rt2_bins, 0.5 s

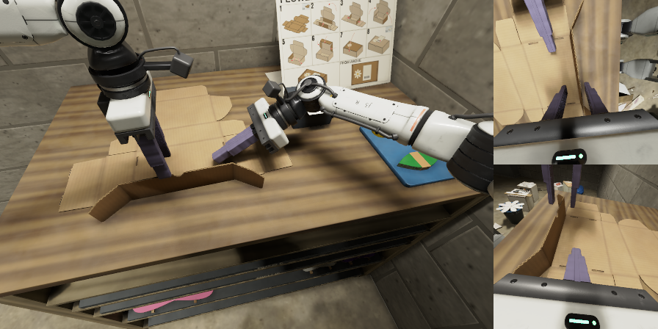R 521 45 851, -16 82 -55, 98 19 0, 0. L 447 147 922, 1 -2 -100, -98 -18 0, 44. Base. Head -3 50. Camera 147 -5 1263, 64 -3 -77, -5 -100 0

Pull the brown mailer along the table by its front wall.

0 121 126 128 131 128 127 255 125 131 101 130 129 129 168 128 128 128 128 128
